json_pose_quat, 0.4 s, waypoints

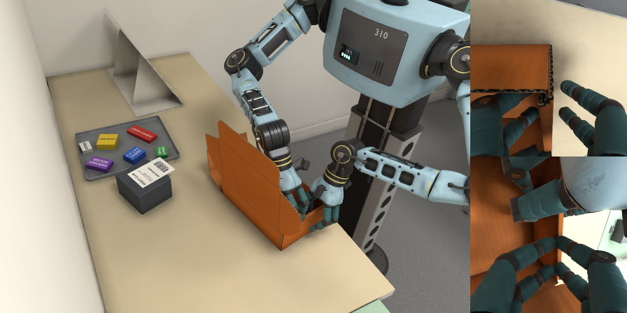R 417 108 85, 4 50 -86, -1 86 50, 0, tips 19 0 129, 19 15 133, -19 14 133, -19 0 128. L 355 129 42, 35 -1 -94, 1 100 0, 26, tips 18 21 131, 19 -21 131, -19 -20 131, -19 21 131. Base. Camera 966 541 858, -48 -59 -65, -79 61 3
{"right": {"position": [0.417, 0.108, 0.085], "rotation": [0.018, 0.001, 0.965, 0.260], "gripper": 0.000, "thumb": [0.019, 0.000, 0.129], "index": [0.019, 0.015, 0.133], "middle": [-0.019, 0.014, 0.133], "ring": [-0.019, 0.000, 0.128]}, "left": {"position": [0.355, 0.129, 0.042], "rotation": [0.177, 0.005, 0.984, -0.002], "gripper": 0.026, "thumb": [0.018, 0.021, 0.131], "index": [0.019, -0.021, 0.131], "middle": [-0.019, -0.020, 0.131], "ring": [-0.019, 0.021, 0.131]}, "base": [0.000, 0.000, 0.000]}

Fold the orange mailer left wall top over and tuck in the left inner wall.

{"right": {"position": [0.417, 0.102, 0.064], "rotation": [0.019, 0.002, 0.971, 0.238], "thumb": [0.019, 0.001, 0.129], "index": [0.019, -0.004, 0.127], "middle": [-0.019, -0.002, 0.127]}, "left": {"position": [0.357, 0.129, 0.041], "rotation": [0.176, 0.005, 0.984, -0.002], "ring": [-0.019, 0.020, 0.131]}}
